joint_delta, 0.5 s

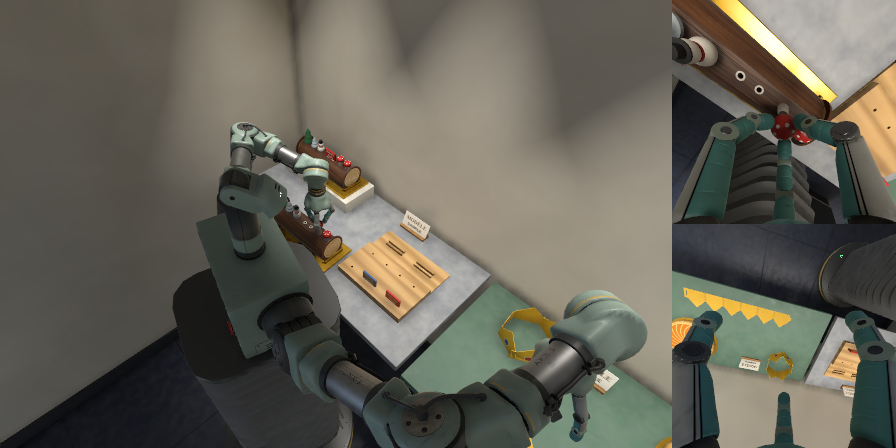R joints -11 125 19 85 -97 120 56, 387 -505 467, 0 0 -100, 0 100 0, 142, tips 0 -82 147, 71 41 147, -71 41 147. L joints 79 73 -90 135 -132 102 28, 330 328 151, 0 0 -100, 100 -4 0, 26, tips 0 20 147, 18 -11 147, -19 -11 147. Torso joints 481. Base. Camera -54 -579 1193, 30 61 -73, 89 -45 -1

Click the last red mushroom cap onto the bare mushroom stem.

L491503496497495489500485t500491497i490506495m512507495 B500500500
